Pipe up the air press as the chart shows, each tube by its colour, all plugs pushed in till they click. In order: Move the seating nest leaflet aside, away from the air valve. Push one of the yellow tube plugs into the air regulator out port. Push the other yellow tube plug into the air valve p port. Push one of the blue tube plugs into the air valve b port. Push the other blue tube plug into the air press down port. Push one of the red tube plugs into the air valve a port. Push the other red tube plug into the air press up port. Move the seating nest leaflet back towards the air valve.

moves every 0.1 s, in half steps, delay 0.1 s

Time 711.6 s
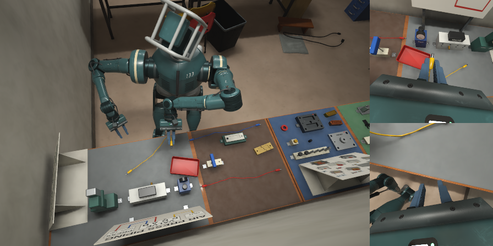C563 R420796372531586460421500438032e376745463 L494754341505571430400500494012e556680365

L532598464500490500500e494560478
L532598462500490500500e496562480
L532598460500488500500e502566480
L532594458500490502500e504566484
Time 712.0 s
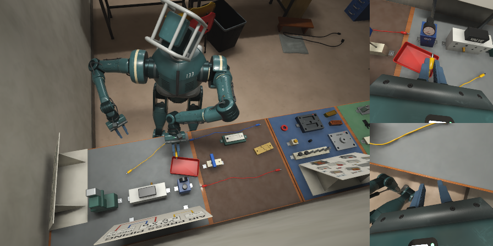C563 R420796372531586460421500438032e376745463 L501776332511571430401500485012e555693360

L530586458500492502500e500556490
L524564458e502544494
L514542464500498500500
L508520478
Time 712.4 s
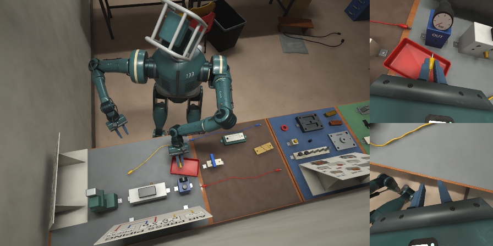C563 R420796371531587460421500438032e376745463 L508795322515571431402500479012e556707357

hold
hold
hold
hold
